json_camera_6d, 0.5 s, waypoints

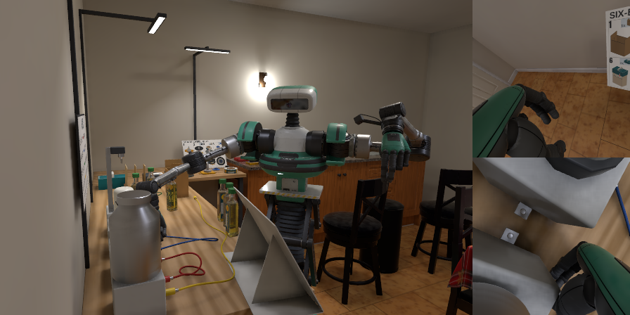R -299 329 1118, 27 80 -53, -8 57 82, 9, tips 6 35 123, 16 60 126, -1 59 126, -10 43 56, -22 42 51. L 457 58 945, -1 99 15, 33 -13 93, 32, tips 15 -23 124, 24 -70 125, 6 -70 125, -10 -40 66, -22 -40 60. Base. Camera 547, 1 -99 -15
{"right": {"position": [-0.299, 0.329, 1.118], "rotation": [-0.959, 0.177, -0.220, -0.083, 0.569, 0.818], "gripper": 0.009, "thumb": [0.006, 0.035, 0.123], "index": [0.016, 0.060, 0.126], "middle": [-0.001, 0.059, 0.126], "ring": [-0.010, 0.043, 0.056], "little": [-0.022, 0.042, 0.051]}, "left": {"position": [0.457, 0.058, 0.945], "rotation": [-0.942, -0.062, 0.329, 0.334, -0.133, 0.933], "gripper": 0.032, "thumb": [0.015, -0.023, 0.124], "index": [0.024, -0.070, 0.125], "middle": [0.006, -0.070, 0.125], "ring": [-0.010, -0.040, 0.066], "little": [-0.022, -0.040, 0.060]}, "base": [0.000, 0.000, 0.000]}

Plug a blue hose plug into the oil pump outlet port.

{"right": {"position": [-0.303, 0.327, 1.117], "rotation": [-0.962, 0.168, -0.215, -0.081, 0.576, 0.814], "gripper": 0.000, "thumb": [0.019, 0.068, 0.107], "index": [0.019, 0.037, 0.117], "middle": [0.005, 0.040, 0.116], "ring": [-0.010, 0.042, 0.056], "little": [-0.022, 0.042, 0.051]}, "left": {"position": [0.454, 0.058, 0.943], "rotation": [-0.942, -0.060, 0.329, 0.335, -0.135, 0.933], "gripper": 0.032, "thumb": [0.015, -0.023, 0.124], "index": [0.024, -0.070, 0.125], "middle": [0.006, -0.070, 0.125], "ring": [-0.010, -0.040, 0.066], "little": [-0.021, -0.040, 0.060]}, "base": [0.000, 0.000, 0.000]}
